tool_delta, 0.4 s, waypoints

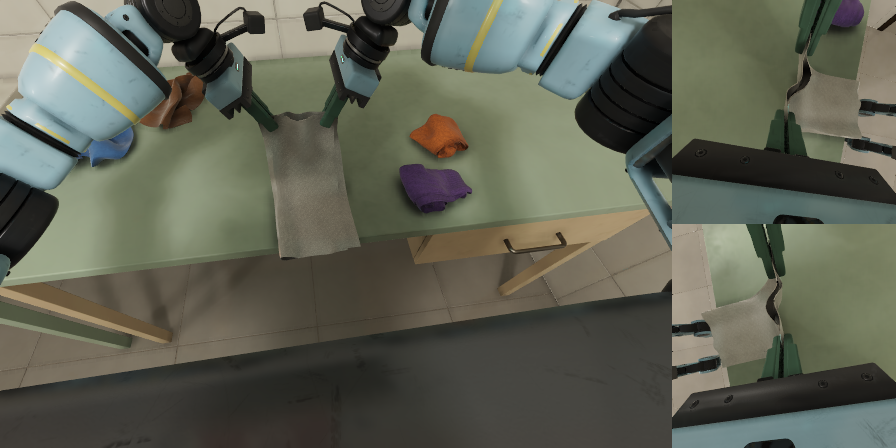R -17 334 441, -46 89 -6, -15 -2 99, 3. L -123 337 434, 47 88 8, 14 1 -99, 3. Base. Head -8 58. Camera 1282, 0 85 53, 100 0 0

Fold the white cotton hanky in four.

R499466498490500495503 L500538499510500505503 B500500500 E500500
